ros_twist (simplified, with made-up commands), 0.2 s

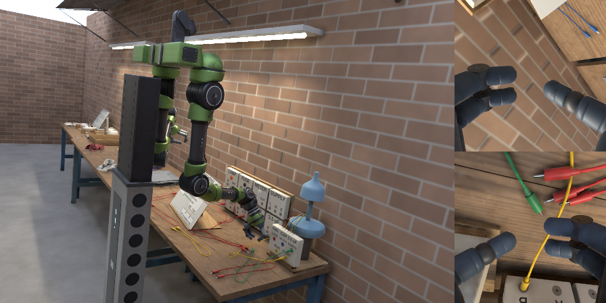R 470 -220 69, 19 5 -98, -33 94 -1, 25, tips 0 -22 130, 12 21 131, -12 20 131. L 361 505 419, 75 -1 -66, -48 69 -55, 24, tips 0 21 130, 12 -20 131, -12 -20 131. Base. Camera -592 -1460 808, 54 82 -19, 84 -52 13

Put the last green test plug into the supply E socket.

right_twist: {linear: {x: -0.005, y: 0.003, z: -0.007}, angular: {x: 0.00, y: 0.05, z: 0.01}}
right_gripper: {position: 0.025}
right_thumb: {thumb_x: 0.000, thumb_y: 0.000, thumb_z: 0.000}
right_index: {index_x: 0.000, index_y: 0.000, index_z: 0.000}
right_middle: {middle_x: 0.000, middle_y: 0.000, middle_z: 0.000}
left_twist: {linear: {x: 0.000, y: 0.000, z: 0.000}, angular: {x: 0.00, y: 0.00, z: 0.00}}
left_gripper: {position: 0.024}
left_thumb: {thumb_x: 0.000, thumb_y: 0.000, thumb_z: 0.000}
left_index: {index_x: 0.000, index_y: 0.000, index_z: 0.000}
left_middle: {middle_x: 0.000, middle_y: 0.000, middle_z: 0.000}
cmd_vel: {linear: {x: 0.000, y: 0.000}, angular: {z: 0.00}}
